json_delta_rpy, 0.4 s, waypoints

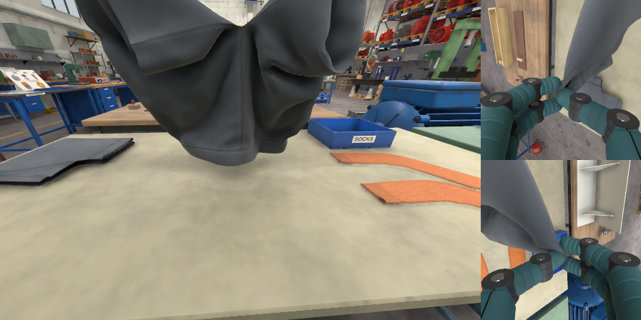R 585 -230 503, 66 2 -75, 75 0 66, 0, tips 0 -4 141, 12 7 144, -12 8 145. L 583 243 497, 66 1 -75, -75 1 -66, 0, tips 0 4 142, 12 -8 145, -12 -5 144. Base. Head -4 27. Camera 199 -6 269, 89 -6 -45, -7 -100 0

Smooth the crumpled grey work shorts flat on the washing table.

{"right": {"position": {"x": -75.6, "y": 1.0, "z": -5.2}, "rotation": {"roll": -0.5, "pitch": 7.8, "yaw": 0.0}, "thumb": {"thumb_x": 0.0, "thumb_y": 19.8, "thumb_z": -12.2}, "index": {"index_x": 0.0, "index_y": -17.2, "index_z": -9.0}, "middle": {"middle_x": 0.0, "middle_y": -19.8, "middle_z": -10.3}}, "left": {"position": {"x": -74.3, "y": 4.1, "z": -5.9}, "rotation": {"roll": -0.1, "pitch": 7.6, "yaw": 0.0}, "thumb": {"thumb_x": 0.0, "thumb_y": -21.7, "thumb_z": -13.9}, "index": {"index_x": 0.0, "index_y": 20.0, "index_z": -10.2}, "middle": {"middle_x": 0.0, "middle_y": 16.6, "middle_z": -9.2}}}
